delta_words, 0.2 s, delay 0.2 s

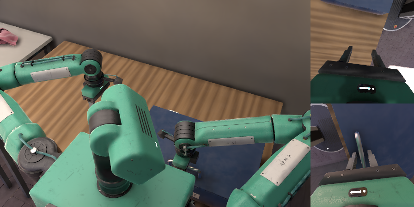R 110 914 624, 6 99 13, 42 -14 90, 34. L -211 807 825, 1 100 0, -42 0 -91, 62. Base. Camera 1041, 0 69 72, 100 -1 0

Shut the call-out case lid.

R up 4 near 1 tipaway 0 open 1 L right 0
